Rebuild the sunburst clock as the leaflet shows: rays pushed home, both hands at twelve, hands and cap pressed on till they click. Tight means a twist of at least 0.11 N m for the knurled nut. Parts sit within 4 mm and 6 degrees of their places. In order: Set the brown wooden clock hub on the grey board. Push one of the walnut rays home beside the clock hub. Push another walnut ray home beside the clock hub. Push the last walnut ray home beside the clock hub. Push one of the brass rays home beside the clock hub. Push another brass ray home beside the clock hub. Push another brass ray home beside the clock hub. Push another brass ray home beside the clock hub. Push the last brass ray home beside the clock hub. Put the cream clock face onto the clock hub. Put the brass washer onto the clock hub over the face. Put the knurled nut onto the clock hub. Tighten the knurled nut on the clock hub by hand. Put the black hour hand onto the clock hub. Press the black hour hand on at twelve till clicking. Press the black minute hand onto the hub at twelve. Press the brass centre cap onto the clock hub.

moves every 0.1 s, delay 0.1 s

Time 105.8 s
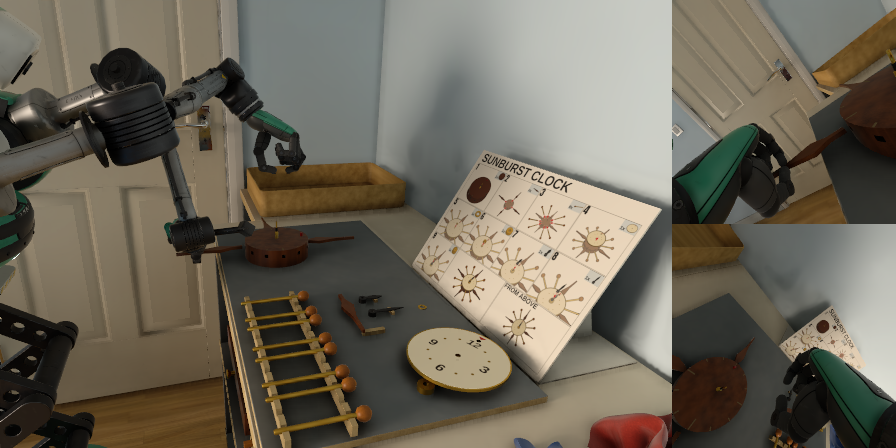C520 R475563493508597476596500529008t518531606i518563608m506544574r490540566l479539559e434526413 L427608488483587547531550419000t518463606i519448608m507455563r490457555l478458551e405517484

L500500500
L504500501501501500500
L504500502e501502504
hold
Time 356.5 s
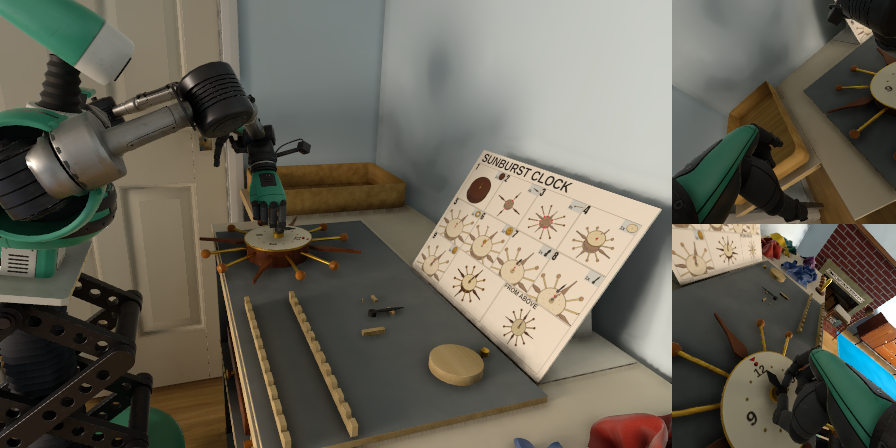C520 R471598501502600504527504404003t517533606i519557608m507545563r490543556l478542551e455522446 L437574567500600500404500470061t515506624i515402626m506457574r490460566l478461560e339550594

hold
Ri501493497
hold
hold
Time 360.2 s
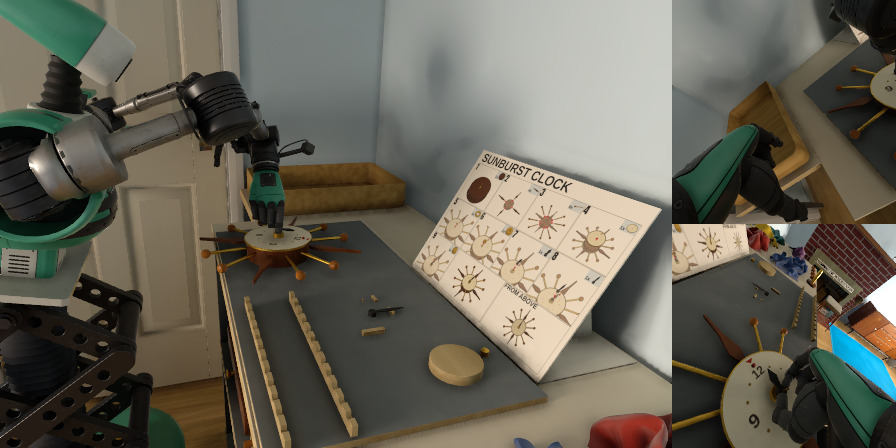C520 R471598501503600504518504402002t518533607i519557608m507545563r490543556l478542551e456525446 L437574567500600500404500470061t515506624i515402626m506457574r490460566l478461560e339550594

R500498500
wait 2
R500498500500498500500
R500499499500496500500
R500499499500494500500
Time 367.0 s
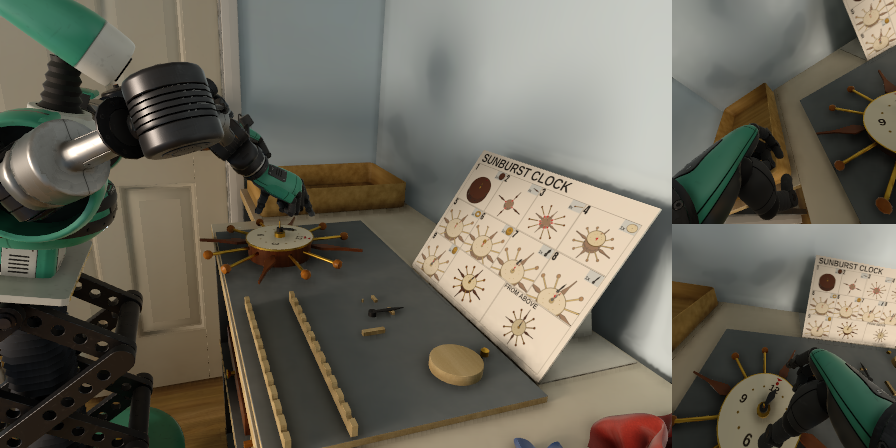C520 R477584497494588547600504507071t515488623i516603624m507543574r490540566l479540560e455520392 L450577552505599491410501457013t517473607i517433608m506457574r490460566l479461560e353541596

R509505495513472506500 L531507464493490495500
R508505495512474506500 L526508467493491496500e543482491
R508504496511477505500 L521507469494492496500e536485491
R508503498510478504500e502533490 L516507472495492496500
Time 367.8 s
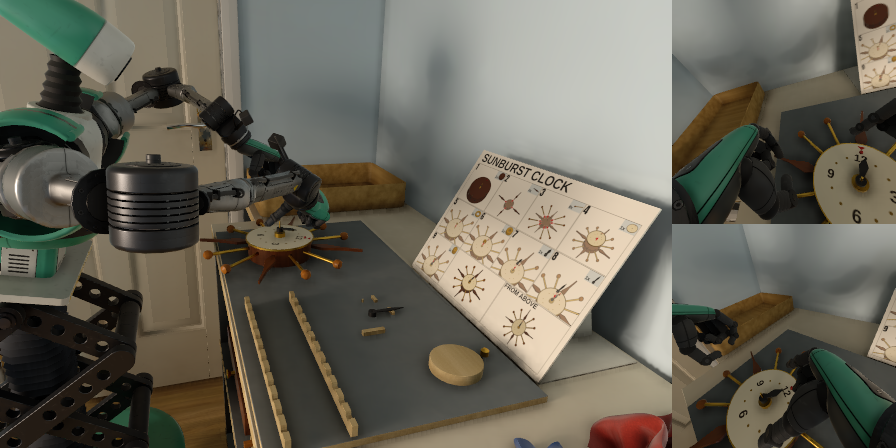C520 R481587494449569551572502570071t515488623i516603624m507543574r490540566l479540560e452543376 L467583525518596478422500437013t517473607i517433608m506457574r490460566l479461560e385529589

R496513504503495501500 L506511469496493496500
R493516506 L505512469496493496500
R493516505 L505512469496493496500e531500480
R494514504 L505512470496494496500e529499479
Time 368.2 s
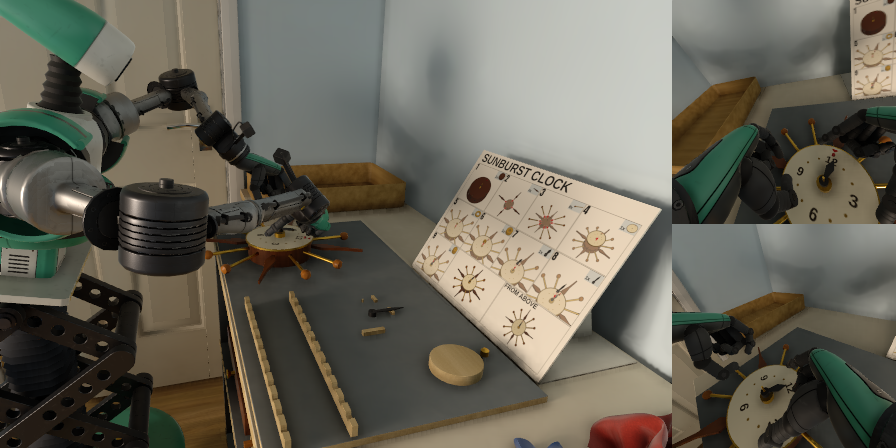C520 R479592496445567550567500574071t515488623i516603624m507543574r490540566l479540560e454550378 L469588513525593475428500430013t517473607i517433608m506457574r490460566l479461560e398529583

R496507503 L503510475497495497500
L502508482498497498500
L501502491499498499500
hold
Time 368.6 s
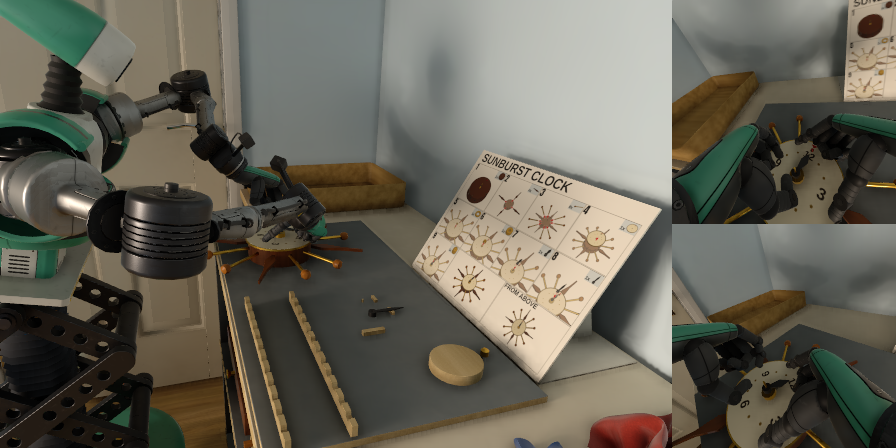C520 R478595497445567550567500574071t515488623i516603624m507543574r490540566l479540560e454552378 L471592503530591473433500426013t517473607i517433608m506457574r490460566l479461560e408529575

hold
L500500500
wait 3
R500504502 L501504499
R499508504 L503509498
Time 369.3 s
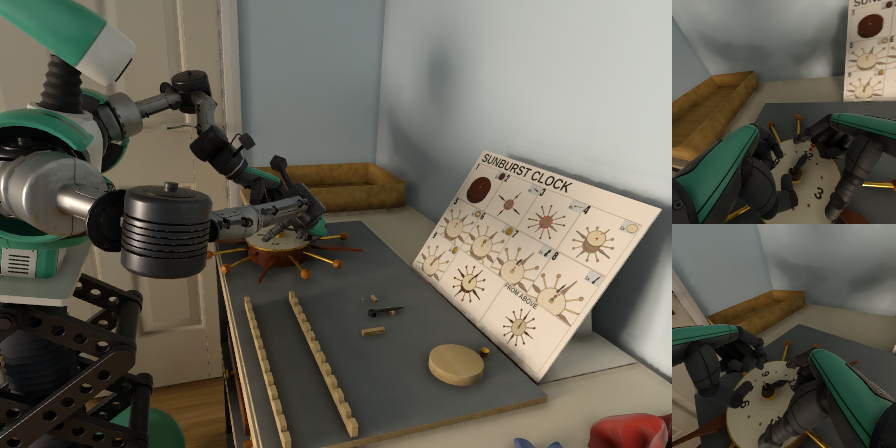C520 R478595497445567550567500574071t515488623i516603624m507543574r490540566l479540560e454551378 L471592503530591473433500425013t517473607i517433608m506457574r490460566l479461560e408530574

R499509504 L504512497
R500508502 L503511497
R500507500 L502510497
R499506499 L502508498
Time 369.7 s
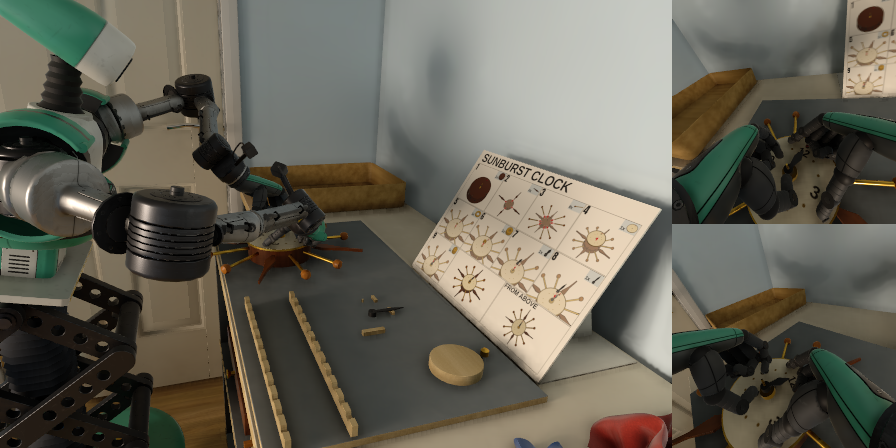C520 R478599498445567550567500574071t516487623i516603625m507543574r490540566l479540560e455553380 L472597502530592473433500425013t517473607i517433608m506457574r490460566l479461560e411532573

Ri499503499 L502507498
R499505500t497501500 L502506499
Ri498503499 L502504499
Rt496501500r500501500 L501501500
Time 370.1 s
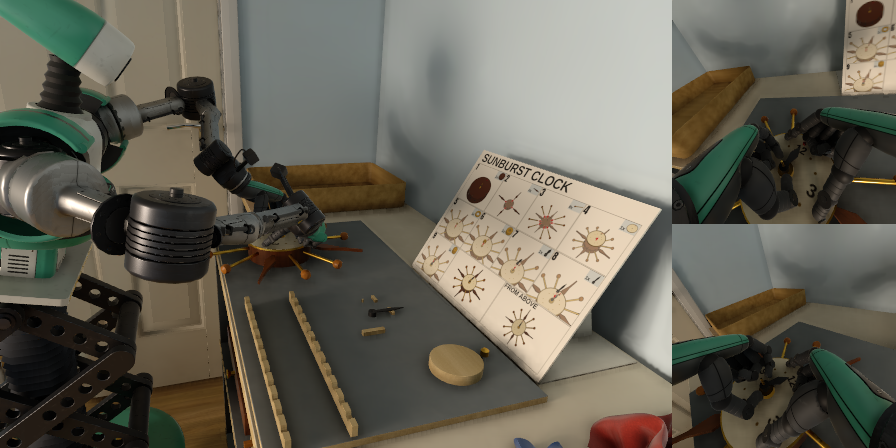C520 R478599498445567550567499574072t518487623i517605624m507543574r490540566l479540560e455553380 L473600501530592473433500425013t517473607i517433608m506457574r490460566l479461560e412534572

Rt495501500i497502499
Rt495502500
Rt494502500r499500501
hold
Rt493502500
Ri497500499
Rt493503500i497500500
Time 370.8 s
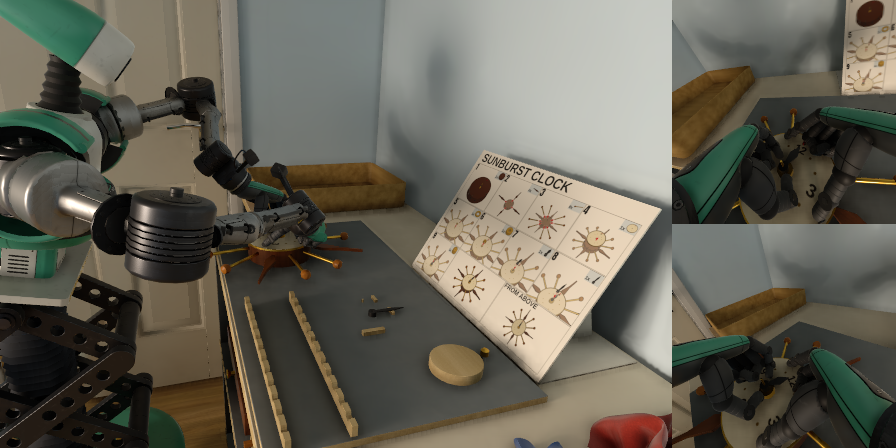C520 R478599498445567550567500574073t517487623i516607623m507543574r489540566l478540560e455553380 L473600501530591473433500425013t517473607i517433608m506457574r490460566l479461560e412534572

Rt493503500r501500500
Rt492503500i497499500
hold
Rt492504500i497498500
Rt492504500 L501501501
Rt491505500
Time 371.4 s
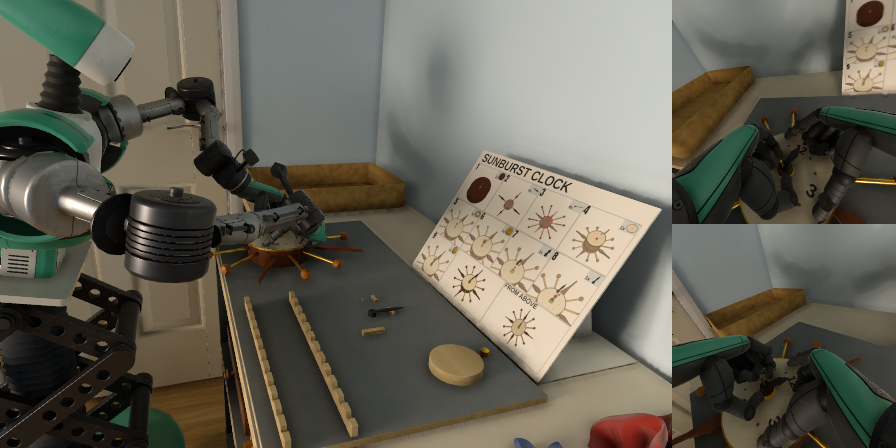C520 R478599498445567550567499574074t517487622i515607623m507543574r490540566l479540560e455553380 L473600501530591473433500425013t517473607i517433608m506457574r490460566l479461560e412534572

Rt491506500i497497501
Rt491506500r499500499 L501500500
Rt490506500
Rt489506500i498496501 Lt501499500
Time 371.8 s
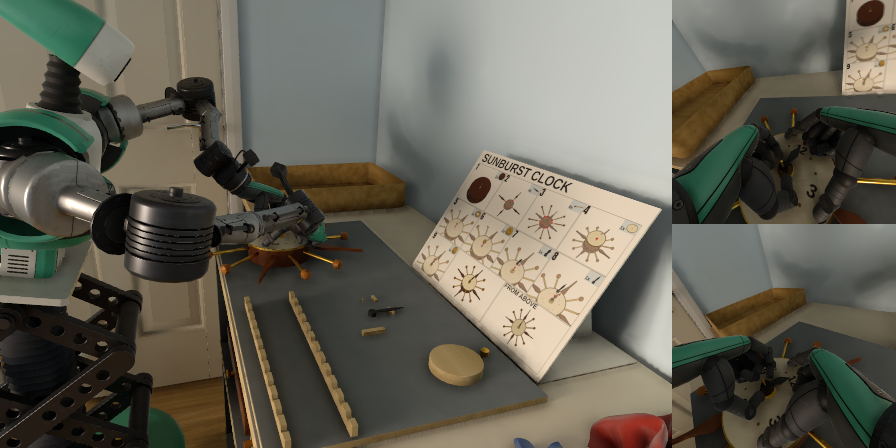C520 R478599498445567550567500574073t516487622i515607623m507543574r490540566l479540560e455553380 L473600501530591473433500425013t517473607i517433608m506457574r490460566l479461560e412534572

Rt492506500 Lt501495500i501505500
R500507499t494506501i498496501 L501501500
Rt496505501r501500500 L501502500
Rt496505501i497495501 Li500505500
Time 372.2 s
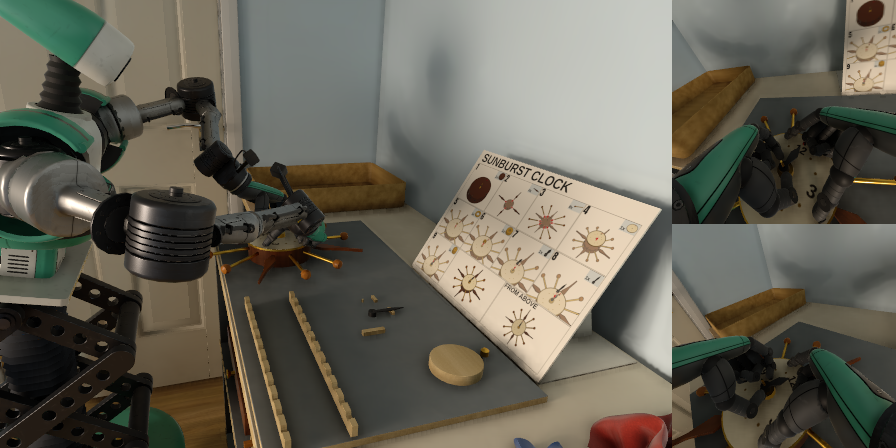C520 R478599498445567550567499574072t517488622i515607623m507543574r490540566l478540560e455553380 L473600501530591473433500425007t518469607i518437608m506457574r490460566l479461560e412534572

R499507500t498504501i497495501 L500501500t500499500i500505500
Rt496504500 L500501500t499504500i500505500
Rt498504500i497494501 Li501505500
Rt495505501i497493502r499500501 Lt500495497i501505497m500500499l500500499
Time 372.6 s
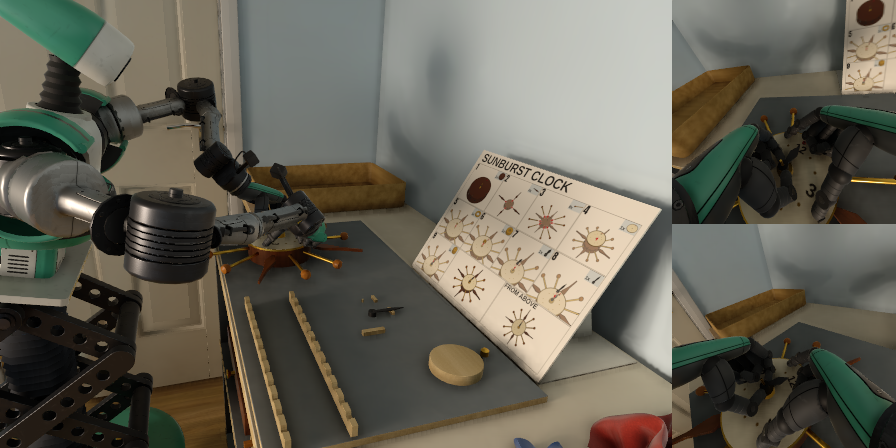C520 R478599498445567551567499574072t518488622i516607623m507543574r490540566l479540560e455554379 L473601501530591473434500425005t518469607i518441608m506457574r490460566l479461560e412534572

Rt497504501i497491502 Lt502484493i503513492m500500497r500500497l500500498
Rt495505501i497490503 Lt503476487i504519485l501500497
Rt499504501i497489503 Lt503478488i505519486m500500497r500500497
Rt495505501i497488503 L501498500t503478487i505521485m500500497r500500497l501499497
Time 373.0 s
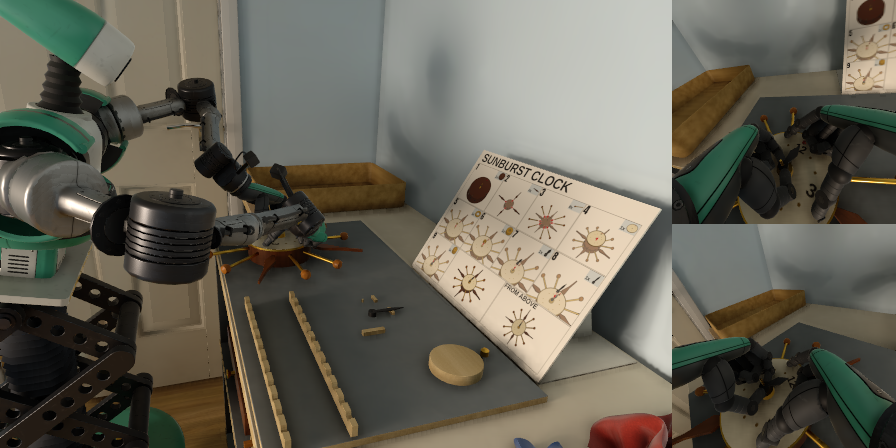C520 R478599498446567551567498574072t518488622i516606624m507543574r490540566l479540560e455554379 L473601501530591473433500425001t518466605i519443607m506457571r490460563l479461557e412534572

Rt499504501 L501497500m500500497r500500497
Rt494505500i497488502r501500500 L501496500m500500497l500500498
L501496500m500500497r500500497l500500498e499494499
R497507499498499501500 L501495500
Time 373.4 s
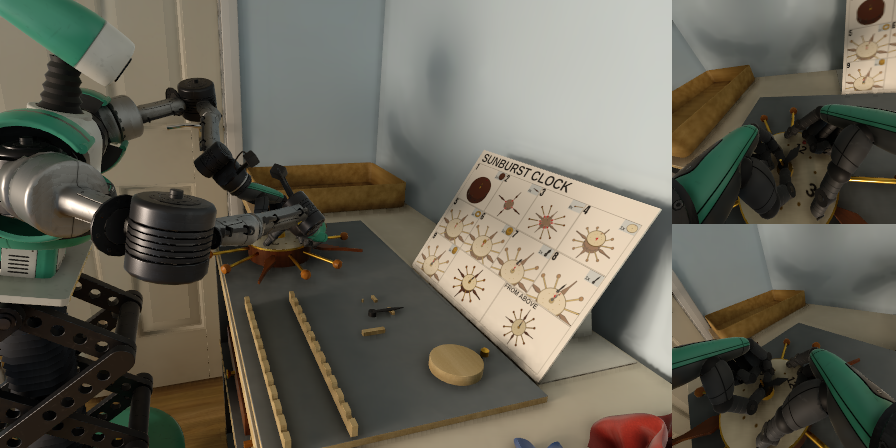C520 R478599498446567551567498574070t519488622i516604624m507543574r490540566l479540560e455554379 L473601501530592473434499425001t518465606i518443608m507456568r490460561l479460555e412534572

Rt494504501i496488502 L501494500t503478485m500500497r500499497l500499498
R498507499t496504501i496488502 L501494501
Rt499503501
Rt495503500 Lt503479486m500499498r500499499l500499498
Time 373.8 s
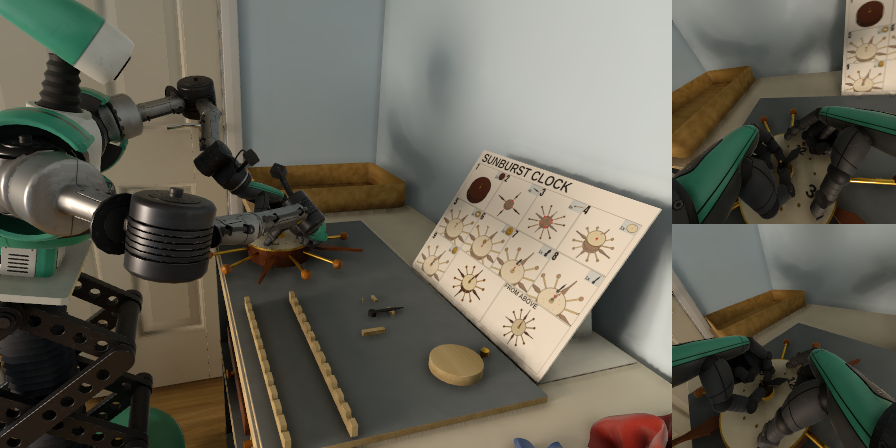C520 R478599498446567551567498574069t518489622i516603624m507543574r491540566l479540560e455553380 L473599501530591473433500425000t517465606i518443608m507456565r490459558l478460553e412533572

Rt496503500
Rt494503500
L500501500500500500500m500499499r499499499
hold
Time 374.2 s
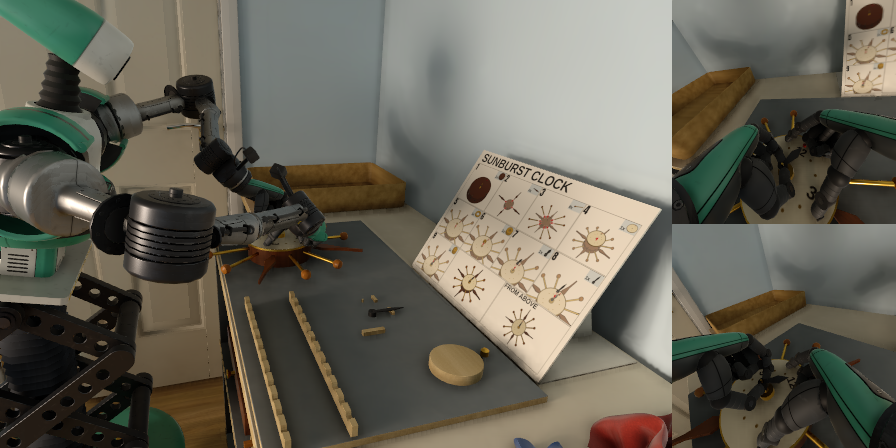C520 R478599498446567551567498574069t518489622i516602624m507543574r491540566l479540560e455554380 L473599501530591473433500425001t517465606i518443608m507455563r490458557l478459551e412533572

hold
Rt496503501
Rt495503501
Rt497503501
R498506499t495503500 L500501500500499500500
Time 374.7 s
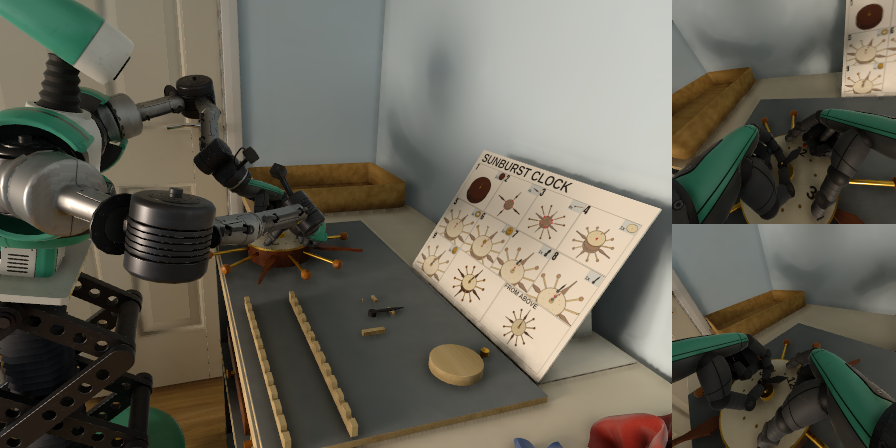C520 R478599498446567551567498574069t518489622i516602624m507543574r491540566l479540560e455554380 L473599501530591473433500425001t517465605i518443608m507455562r490458556l478459551e412533572

R497505499t497503500 L500500500500498500500
R498504499 L501500500500497500500
R498504499t496503501 L501500500500496500500
L500500500500494500500
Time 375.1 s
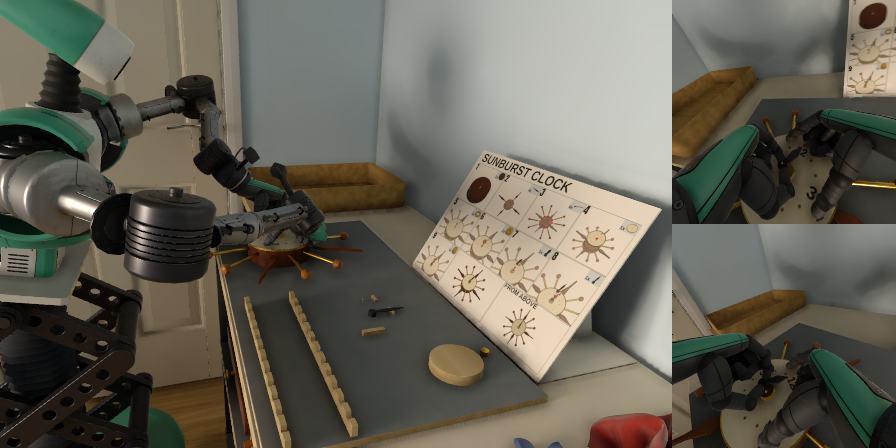C520 R478598498446567551567498574068t517489622i515601625m507543574r491540566l479540560e455553380 L473599501531591474435500424001t517465605i518443608m507455562r490458556l478459551e412533571

L500499500500493500500
Rt500502500 L500499500500493500500
Rt497502500 L500499500500493500500
Rt498502500 L500500500500493500500
